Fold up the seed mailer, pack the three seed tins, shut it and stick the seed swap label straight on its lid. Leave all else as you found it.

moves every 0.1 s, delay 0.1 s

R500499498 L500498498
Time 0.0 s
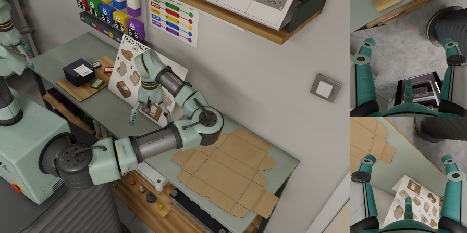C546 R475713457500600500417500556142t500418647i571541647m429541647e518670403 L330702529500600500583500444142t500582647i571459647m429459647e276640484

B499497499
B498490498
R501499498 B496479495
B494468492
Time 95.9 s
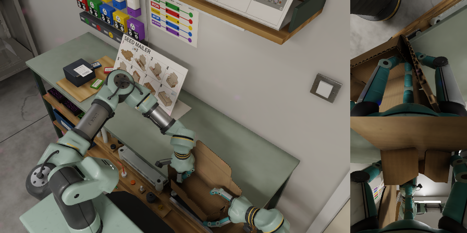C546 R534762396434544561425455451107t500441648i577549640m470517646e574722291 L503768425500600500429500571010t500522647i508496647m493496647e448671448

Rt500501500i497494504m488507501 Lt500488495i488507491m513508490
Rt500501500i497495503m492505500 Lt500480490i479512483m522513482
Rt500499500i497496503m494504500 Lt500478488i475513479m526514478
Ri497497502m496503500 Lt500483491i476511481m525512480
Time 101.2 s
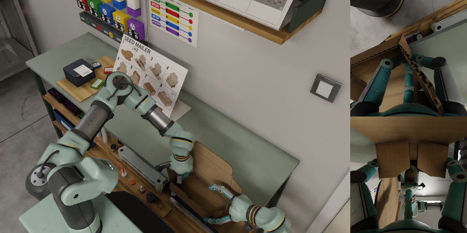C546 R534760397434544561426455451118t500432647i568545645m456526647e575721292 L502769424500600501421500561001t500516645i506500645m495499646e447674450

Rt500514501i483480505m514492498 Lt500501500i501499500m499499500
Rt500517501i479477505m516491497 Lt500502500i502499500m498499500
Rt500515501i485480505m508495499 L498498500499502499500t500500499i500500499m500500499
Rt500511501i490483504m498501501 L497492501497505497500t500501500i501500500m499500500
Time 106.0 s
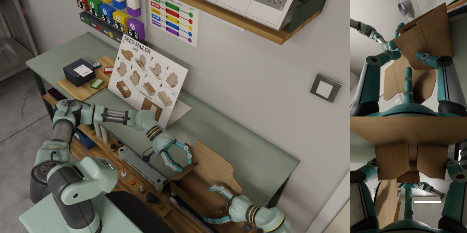C546 R534761397434544561425455451114t500430647i567545645m461522646e574722292 L503750425565540435471591529033t500524644i522487645m478487645e397708455

Rt500497500i502500500m501500500 L494517505510500510500i484509492m516509492
Rt500496500i503501500m497502500 L496518503510500510500t500514507i515492509m486492509
Rt500492500i509501497m486509501 L498518500511500511500
Rt500489500i515504492m472516501 L501514497513500513500i515491508m485491508e525474506
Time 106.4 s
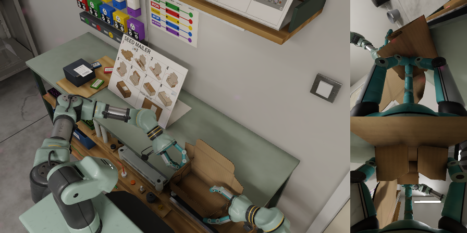C546 R534761397434544561425455451119t500426646i572548644m464521646e574722292 L501757427558557442460582540011t500517644i511494642m489494642e400703457

Rt500491499i514503491m472517501 L503508495515500515500t500503501i510494504m490494504e529467506
Rt500492498i511501493m479512499 L504503494517501516500i507496503m493496503
Rt500497498i506499496 L504501494518500517500i506497502m495497502
Rt500507502i497497502m501499500 L504503494518500517500
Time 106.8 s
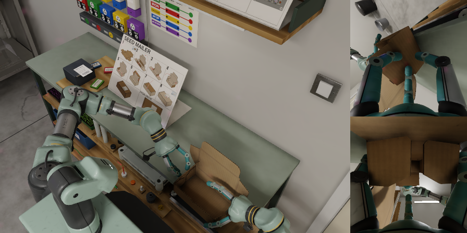C546 R534761397434544561425455451142t500415645i586550635m435538647e574722292 L502760427550571450450570550034t500524646i520486646m478487647e406695458

Rt500515504i488495507m510494502 L504504494517500517500t500501500i504500501m497499500
Ri486495508 L504504494517500517500m498499500
Rt500507502 L504507494517500518500
L504509494518500518500i501498502
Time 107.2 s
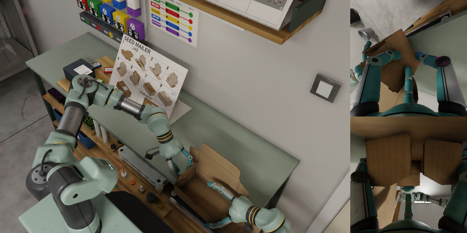C546 R534761396434544561425455451142t500423647i584549637m440535648e574722292 L502761427536587465439550562036t500524646i524488646m477487646e417683458

L504506495518500518500
L503507495518500517500i500496501m500496501
L502509494517500517500i499495500m500495501
R497498502 L501513496516500516500
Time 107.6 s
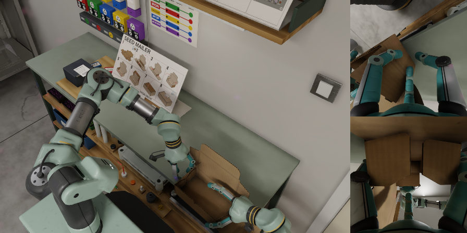C546 R534762396434544561425455451142t500425648i582548638m442533649e574722291 L502763427516598485431522569035t500525646i524491647m476490646e436671453

Rt501501501i491498505 L500516498514500515500t500498500i496495501m502496501e544501484
L500513499510501510500t500496500i494498500m505498500e531507489
L499508498506501506500t500496500i494498500m506499500e518508494
Lt500496500i493499500m506499500
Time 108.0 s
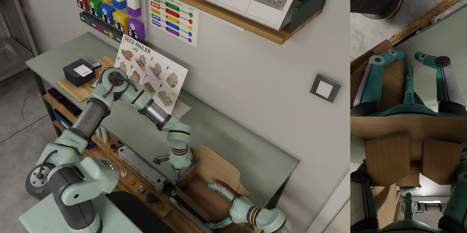C546 R535762396434544561425455451142t500424648i582549638m442533649e574722291 L502767427502600498429502571028t500522646i520493647m479492646e445671450

Lt500496500i494499500m505499500
Lt500496500i494499500m506499500
Lt500496500i494500500m506499500
Rt501502500 Lt500496500i494500500m505499500
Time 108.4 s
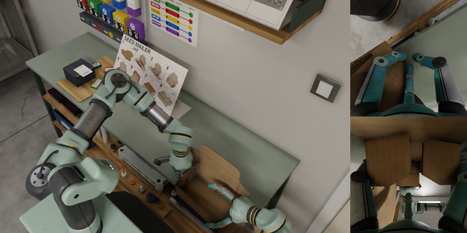C546 R535762396434544561425455451142t500424648i581549638m442533649e574722291 L502768427501600500430501571019t500518646i515495646m483494646e446671450

Lt500496500i494500500m505500500
Lt500496500i494500500m505500500
Lt500496500i494500500m505500500
Rt501501500 L500500497t500496500i495500500m505500500
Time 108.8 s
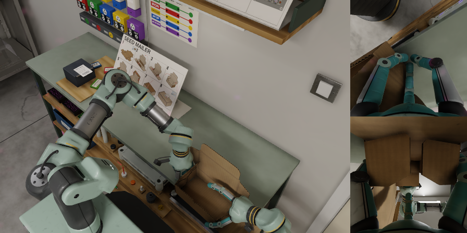C546 R534762396434544561425455451141t500425647i580548638m442533649e574722292 L502768427501600500430500571008t500513646i510497647m487496646e446671450

Rt501501501 Lt500496500i495500500m505500500
Rt501501501 Lt500495500i496500500m505500500
Rt501501501 Lt500495500m505500500
Rt501502500 Lt500497498i495501497m504500498
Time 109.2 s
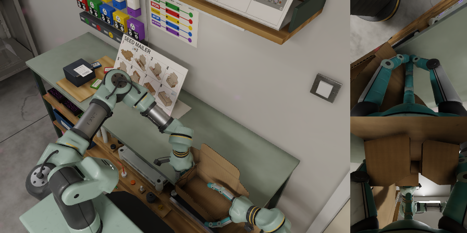C546 R534762396434544561425455451141t500424648i579548639m442533649e574722292 L502768427500600500430500571001t500509647i507498648m492497647e446671449

Rt501502500 Lt500495497i492503496m507502497
Rt501502500 Lt500494497
Rt501501500 Lt500494498
Rt501501500i494498503
Rt501501501
Rt501501501 L500502498t500495497i493502496
Rt501501501 L500504498
Rt501502501 L500506497t500496497
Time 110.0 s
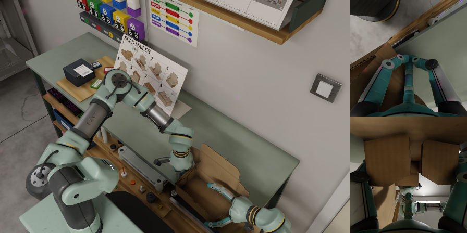C546 R534762396434544561425455451140t500425648i579548639m442533649e574722292 L502768427500600500430500571000t500508647i506498648m493497647e446671449

Rt501502501i495498503 L500508497
Rt501502501 L500507497i494501497
Rt501502500
Rt501502500
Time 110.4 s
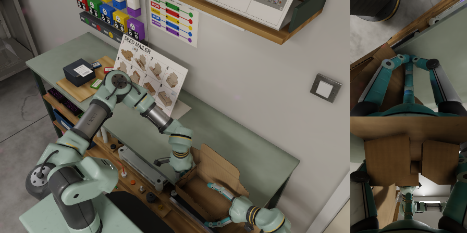C546 R534762396434544561425456451141t500425648i579548639m442533649e574722292 L502770427501600500430501571000t500509647i506499647m493498647e446673450

Rt501502500
Rt501501501 Li494500497
Rt501501501 Lt500496498
Rt501501501 L497502500500500500500i495499497m505501498
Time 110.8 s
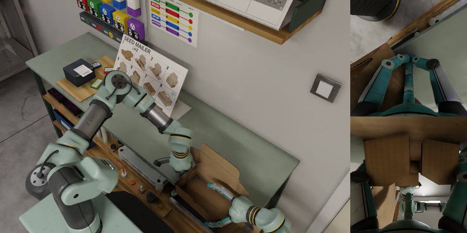C546 R534762396434544561425455451141t500425648i579548639m442533649e574722292 L502770427501600499430501571000t500509647i506499647m493498647e446673450

Rt501502501 L489501508497500497500t500500498i499497498m502499498
Rt501502501 L480500518495500495500t500505499i504494499m497496499
Rt501503500m502499500 L473497526493501493500t500507500i507494500m495496500
Rt501503500 L472493527491501491500t500507501i507494501m494496501
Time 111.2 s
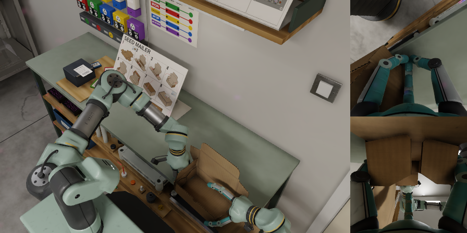C546 R534762397434543561426455451139t500426648i577548640m442533649e574722292 L499770431504600496430506571004t500512646i508495646m492496646e441674452

L476489523487501488500t500508501i509494501m491495501
Rt501503500i497497502m501499500 L481486518484500485500i506497500
Rt501504501i496496503m503499500 L484483516483500483500t500503500
Rt501506501i495495503m504498500 L487482512482500482500t500505500i505498500m495497500
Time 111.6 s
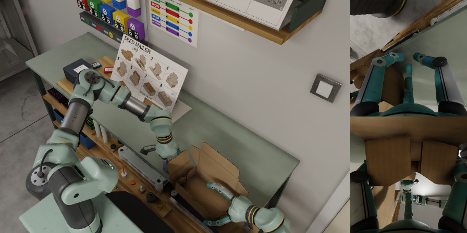C546 R534761397434543561425455451135t500427648i576548641m444532649e574722292 L492767438517597482433525570023t500521647i517489647m484491647e422677457

Rt501507501i494495504m505497501 L491481507482500482500i505498500m495497500
Rt501509501i493494504m506496500 L496481502482500483500
Rt501510501i492494504m506496500 L500481500482500483500i501500500
Rt501511501i491492505m507496500 L503482497483500484500
